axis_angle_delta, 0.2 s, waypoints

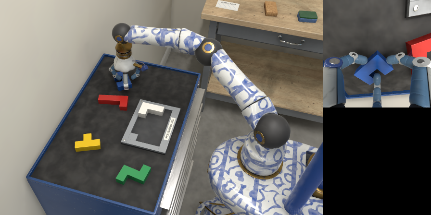R 644 -208 26, 1 -1 -100, 62 78 0, 48, tips 0 -32 132, 28 16 133, -28 16 133. Base. Camera 215 746 1053, 18 -63 -75, -96 -29 1

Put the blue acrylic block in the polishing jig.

position: 0.0 0.0 -0.6; rotation: 0.33 -0.94 -0.11 0.1; gripper: 4.9; thumb: 0.0 0.0 0.0; index: 0.0 0.0 0.0; middle: 0.0 0.0 0.0
base: 0.0 0.0 0.0
